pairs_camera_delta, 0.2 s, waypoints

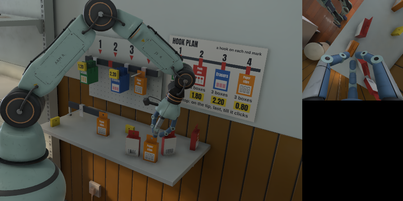R 24 124 1147, -36 83 42, 39 -28 88, 16, tips 0 -17 146, 14 8 146, -14 9 147. Base. Camera 626, 6 -94 -34

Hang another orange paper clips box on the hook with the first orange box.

position x=-4 y=+9 z=+4 rotation rx=+0.0 ry=+0.1 rz=-0.1 grip=+1 thumb thumb_x=+0 thumb_y=+0 thumb_z=+0 index index_x=+0 index_y=+0 index_z=+0 middle middle_x=+0 middle_y=+0 middle_z=+0 | base forward=+0 left=+0 turn_left=+0.0
